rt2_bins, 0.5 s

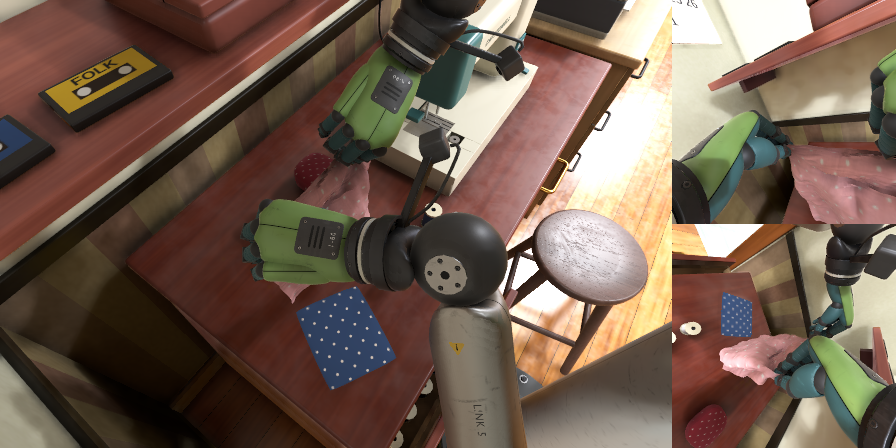R 494 -46 262, 50 -7 -86, -14 98 -16, 0, tips 16 42 124, 22 52 126, 5 48 126, -13 47 121, -28 49 109. L 517 108 258, 54 -16 -83, -80 -39 -45, 0, tips 15 -50 123, 23 -58 127, 5 -50 126, -13 -47 121, -28 -49 110. Camera 335 288 648, 27 -48 -83, -89 -46 -2

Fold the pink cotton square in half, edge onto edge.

0 131 128 125 126 124 128 255 128 128 128 128 128 128 128 128 128 128 128 128 128 128 128 131 127 125 128 128 128 255 128 128 128 128 128 128 128 128 128 128 128 128 128 128 128
